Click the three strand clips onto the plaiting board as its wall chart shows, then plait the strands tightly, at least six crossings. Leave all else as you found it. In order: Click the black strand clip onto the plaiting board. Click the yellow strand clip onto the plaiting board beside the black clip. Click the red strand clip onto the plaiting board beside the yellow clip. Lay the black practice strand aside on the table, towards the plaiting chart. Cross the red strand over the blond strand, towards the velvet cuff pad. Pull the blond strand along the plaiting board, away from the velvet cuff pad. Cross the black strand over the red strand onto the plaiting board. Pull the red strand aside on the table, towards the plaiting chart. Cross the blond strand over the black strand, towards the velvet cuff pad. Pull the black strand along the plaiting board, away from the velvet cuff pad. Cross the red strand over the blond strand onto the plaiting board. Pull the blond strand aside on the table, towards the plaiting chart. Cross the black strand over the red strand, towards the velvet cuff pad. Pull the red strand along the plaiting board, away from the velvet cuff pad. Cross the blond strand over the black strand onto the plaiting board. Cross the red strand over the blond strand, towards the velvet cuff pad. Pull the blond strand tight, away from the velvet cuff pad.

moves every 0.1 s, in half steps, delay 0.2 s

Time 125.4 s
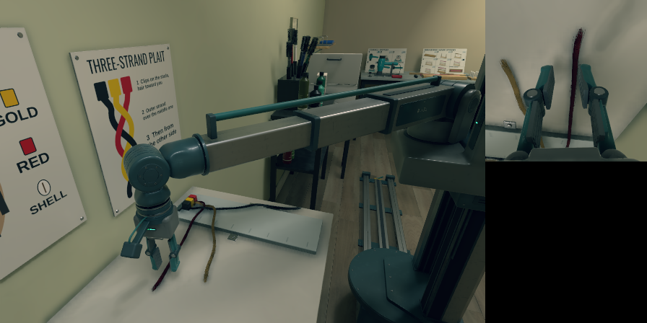C526 R455615356501600501401501517028e478558369

hold
hold
hold
hold
R500516500
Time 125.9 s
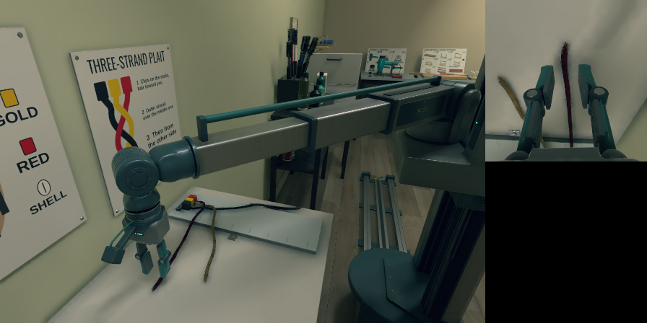C526 R452615354500600501403500524028e474558366

R501530498498504499500
R501544496
R501542496500506500472
R501530498
hold
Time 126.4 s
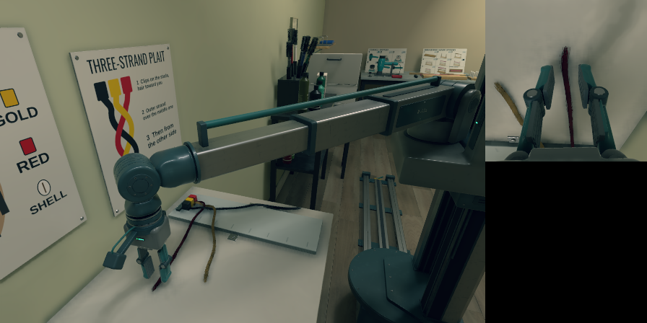C526 R452619354500600500403500526028e474562366

hold
hold
hold
hold
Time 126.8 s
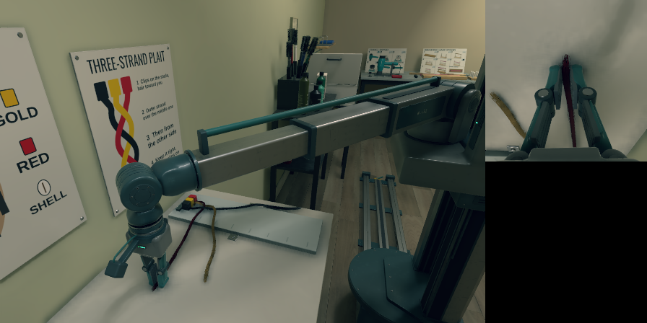C526 R452622354500600500404500527005e474565366

hold
R501500502
R502490507500502500500
R511476515500504500500
R532456521500498500500
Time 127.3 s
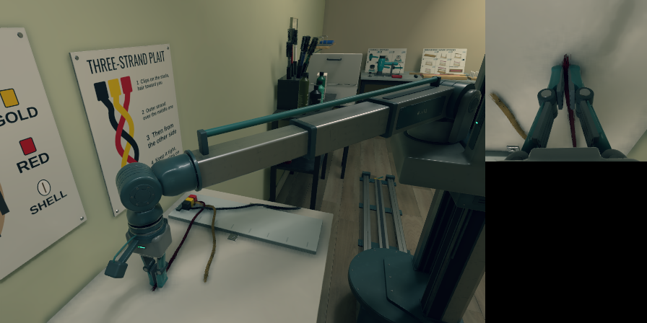C526 R452622354500600500404500527005e474565366

R563444520500484500500
R609448510500458500500
R649460499500434500500
R675478502500418500500
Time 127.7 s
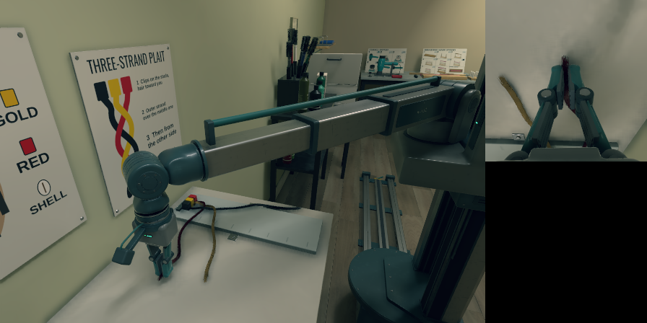C526 R455618356500600500404500527005e478559369

R684488517500410500500
R681496545501408498500
R675498566501408498500
R660500591501408498500
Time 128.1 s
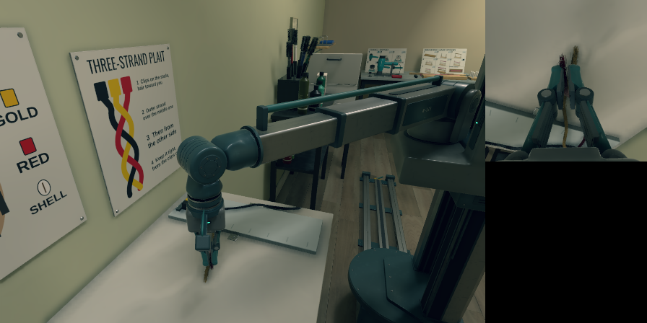C526 R484611358499600500402499482005e506555372

R649502611501408498500
R629508631501408498500
R612516641501412498500
R589524635500420500500
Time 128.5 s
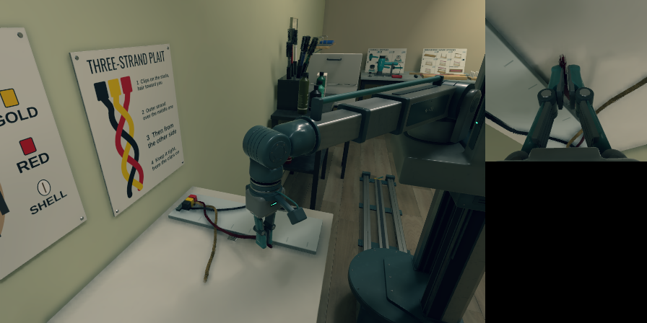C526 R513611372499600500426500433005e534555386

R566530618500432500500
R541534581502454501500
R521534545502474499500
R508524517
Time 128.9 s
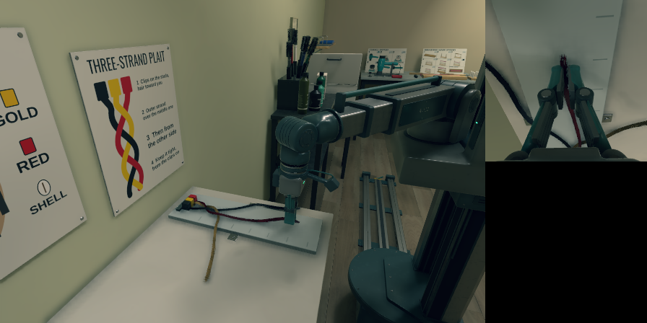C526 R530615396500600499466499406005e551558409

hold
hold
hold
R500500500500500500513
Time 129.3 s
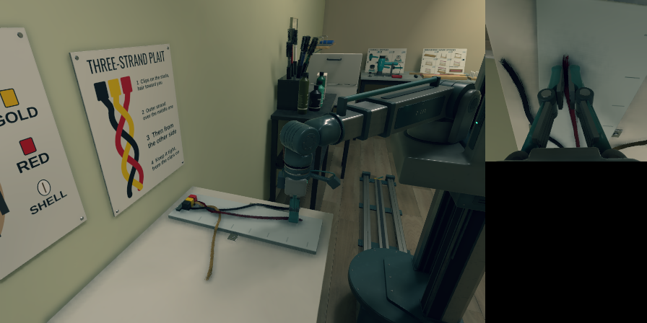C526 R532619401500600500477500403005e554561413

hold
R500498500
hold
R500496500
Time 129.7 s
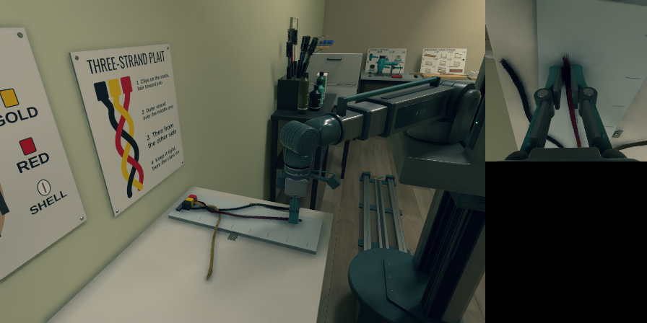C526 R532619401500600500477500403016e554561413

R500486500
R495472497500504500500
R469466477500524500500
R438468453500548500504
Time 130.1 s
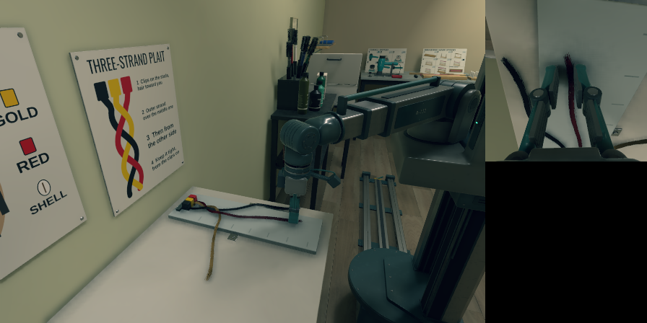C526 R532618401500600500477500403018e554561413

R403482427500572500500
R382494412500590500507
R370504402500598500500
R367506401500602500500
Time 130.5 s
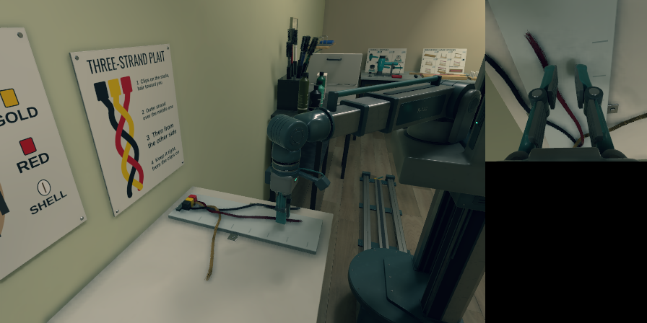C526 R521613393500600500449500414024e545556407

R367508399499602502500
R368506402499600502505
R377506408499594502500
R391504418500584500500
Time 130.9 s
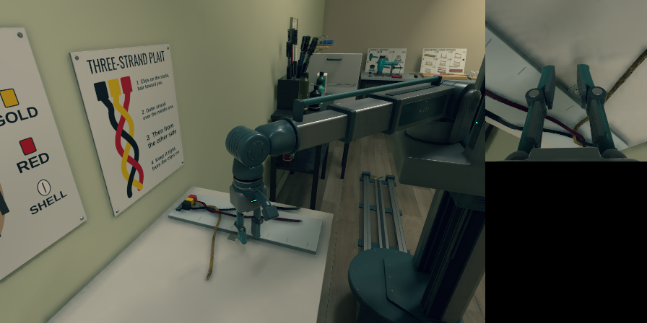C526 R498614376500600500409500458026e522557390

R417504437500564500500
R445502459499544502500
R473502478499524502500
R489500493
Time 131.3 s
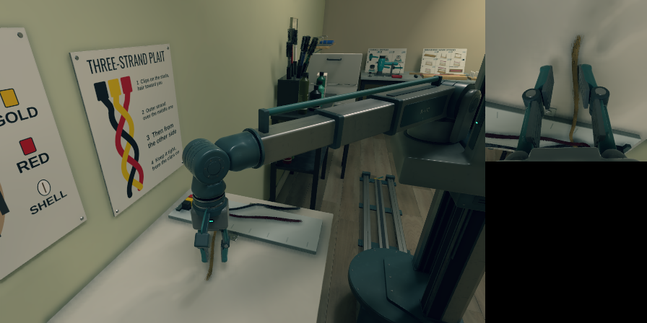C526 R481615362501600501400501503030e503558375

hold
hold
R500500500
hold
R500508500
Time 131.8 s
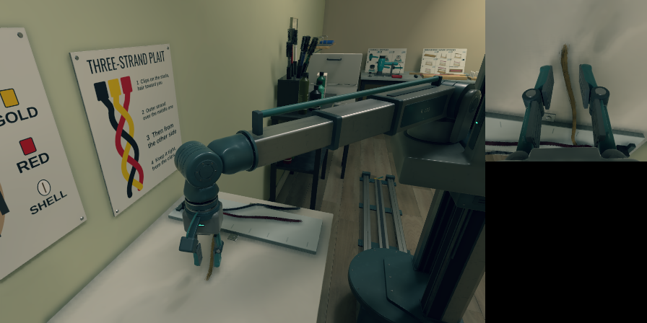C526 R478615360500600500401500511030e500558373

R500522500
R502536499500502500500
R502544499
R502536499
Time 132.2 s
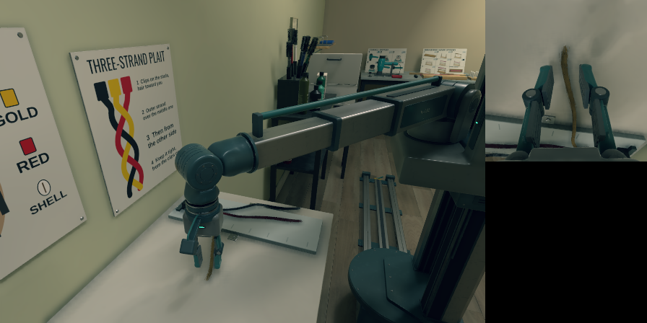C526 R478617360500600500401500511030e500559373

R502522501
hold
hold
R500502500500500500470
